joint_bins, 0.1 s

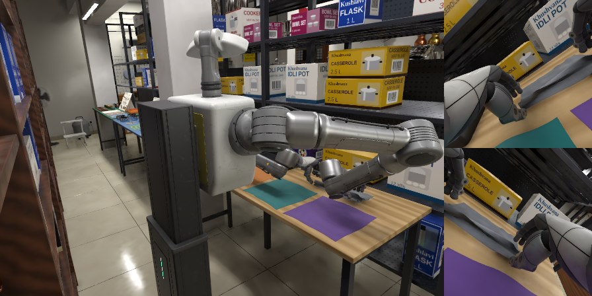R joints 72 49 -113 115 -5 -73 125, 636 -137 50, 38 0 -92, 92 1 38, 36, tips 14 25 134, 25 77 135, 7 77 136, -12 77 131. L joints 47 36 -80 110 -9 -81 95, 636 59 52, 39 0 -92, -92 0 -39, 36, tips 14 -24 134, 25 -77 135, 7 -77 135, -11 -77 131. Torso joints 728. Base. Camera -399 -779 597, 50 82 -28, 84 -54 -6

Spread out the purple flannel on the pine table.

132 131 129 133 138 130 123 88 128 128 128 128 128 128 128 128 128 128 128 128 130 129 131 133 138 123 124 88 128 128 128 128 128 128 128 128 128 128 128 128 128 128 128 128
